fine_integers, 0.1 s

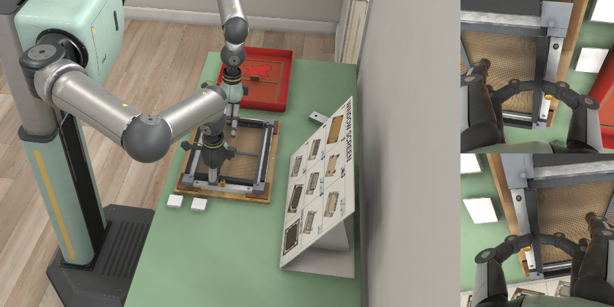R 455 -135 886, 2 11 -99, 0 99 11, 6, tips 0 -15 131, 23 79 144, 0 9 131, -23 78 145. L 452 129 883, -2 -11 -99, -1 99 -11, 7, tips 0 14 130, 23 -78 145, 0 -10 131, -23 -83 144. Base. Camera 670 -1199 2025, -12 71 -69, 99 16 0
45495,-13452,88565,40,31153,1643,602,0,-1498,13062,2303,7896,14436,0,874,13059,-2303,7844,14476,45176,12921,88345,63,-31171,1662,671,0,1432,12984,2303,-7776,14529,0,-1009,13075,-2303,-8326,14353,0,0,0

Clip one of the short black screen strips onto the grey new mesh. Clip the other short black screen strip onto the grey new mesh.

45344,-13483,87948,12,30838,1605,0,0,357,11598,2303,7916,14431,0,-1547,11224,-2303,7896,14465,44967,12965,87712,44,-31471,1707,0,0,-351,11625,2303,-7854,14478,0,1500,11191,-2303,-8815,13995,-14,2,0
